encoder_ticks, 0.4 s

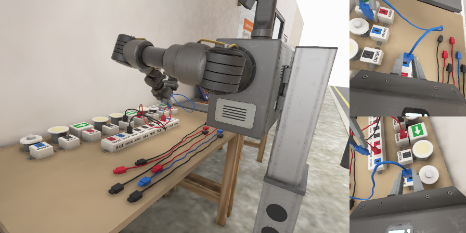R joints 97 28 -130 38 -41 73 38, 687 -323 133, -1 68 -73, 100 1 -1, 23. L joints 96 -2 -108 78 -29 14 90, 546 -187 135, 0 -68 -73, -100 -1 1, 23. Torso joints 746. Base. Camera -130 756 400, 53 -80 -28, -82 -57 7
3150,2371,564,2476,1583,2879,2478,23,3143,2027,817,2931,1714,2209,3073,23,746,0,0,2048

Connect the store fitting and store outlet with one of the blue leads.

3113,2367,575,2457,1603,2867,2476,0,3108,2022,803,2920,1726,2189,3045,0,746,0,0,2048
